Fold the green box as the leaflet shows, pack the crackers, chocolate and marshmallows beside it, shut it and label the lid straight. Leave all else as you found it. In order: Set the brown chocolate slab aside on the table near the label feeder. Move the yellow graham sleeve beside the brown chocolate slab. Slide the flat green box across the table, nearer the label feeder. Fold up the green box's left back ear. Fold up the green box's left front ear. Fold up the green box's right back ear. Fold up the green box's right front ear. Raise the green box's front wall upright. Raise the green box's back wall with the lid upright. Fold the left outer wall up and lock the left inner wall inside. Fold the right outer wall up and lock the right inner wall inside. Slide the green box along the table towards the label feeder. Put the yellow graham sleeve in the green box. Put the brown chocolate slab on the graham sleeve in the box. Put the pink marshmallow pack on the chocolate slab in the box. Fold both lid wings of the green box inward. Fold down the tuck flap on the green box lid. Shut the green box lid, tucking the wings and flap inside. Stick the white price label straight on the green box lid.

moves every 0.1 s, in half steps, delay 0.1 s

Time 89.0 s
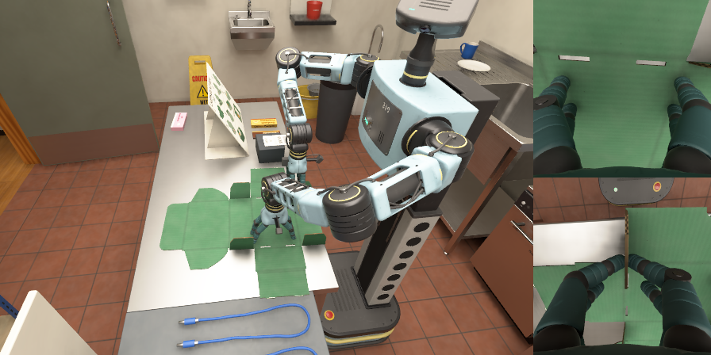C541 R531693461501600500509500400000t519498628i519512630m481531631r481469631e524609531 L511705412500600500401500486112t519566631i519434631m481434631r481566631e545613354

R442492492
R434498492
R432508491 Lm500510503
R434518492 Lm500509503
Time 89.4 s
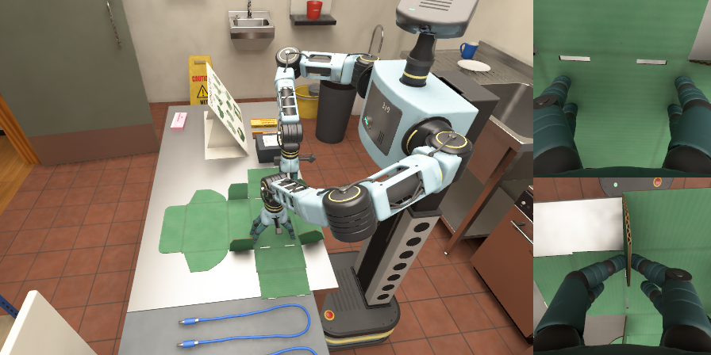C541 R522692460501600500509500400000t519500627i519513631m481531631r481469631e524608530 L511705412500600500401500484112t519567631i519435631m481435632r481567631e545614354

R436530492e493510479
R442540492e493514479 Lt499496502
R452548494e493518476 Lt499496501i500506502m500508502r500492503
R460550494
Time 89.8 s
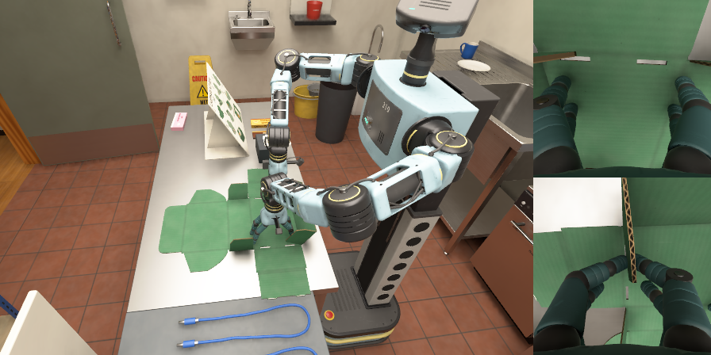C541 R513697459501600500509500400000t519501627i519514631m481531631r481469631e523610527 L511705412500600500401500484112t519567631i519435631m481435632r481567631e545613354

R475540497
Lt499496502i500506502m500508503
Lm500507503
hold
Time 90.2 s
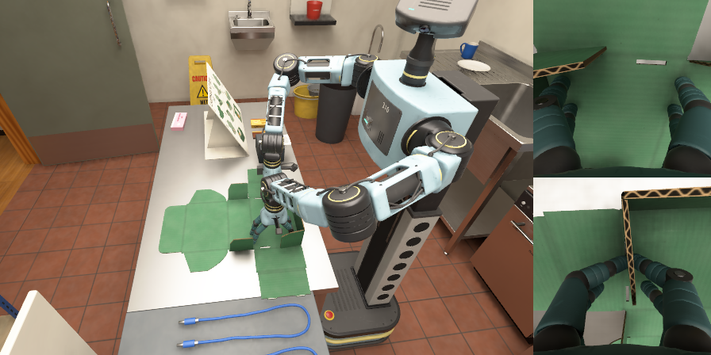C541 R510702459501600500509500400000t518501627i519514631m481531631r481469631e523612525 L511705411500600500401500484112t519566631i519434631m481435631r481566631e545613353

hold
R499504499 L499474501500502500500
L493430510500504500500t499496501
L490392521500506500500t499496501m500506502
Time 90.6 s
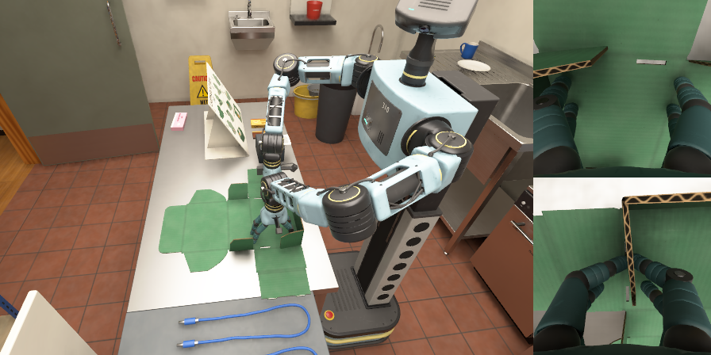C541 R510702459501600500509500400000t518501627i519514631m481531631r481469631e523612525 L510702412500600500401500485109t518563632i519438633m481439633r481561633e545612353

L497374534500508500500t500501499i500497499m500497499r500502499e493438504
L515384550t501503499i500495498m500494498r500506498
L533404563t501503499i500495498
L566444570500502497500m500496498
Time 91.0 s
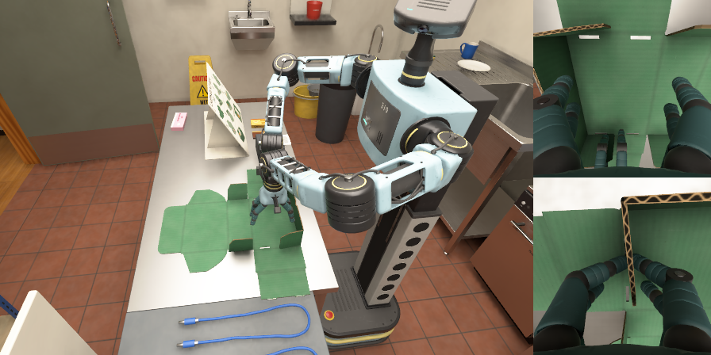C541 R510702459501600500509500400000t518501627i519514631m481531631r481469631e523612525 L511683419500600500401500488112t519565631i519436632m481436632r481564632e544603354

L587484569500500494500t500501500
L586540556500500492500
L565584538502500490500e484546535
L537616520e487560535
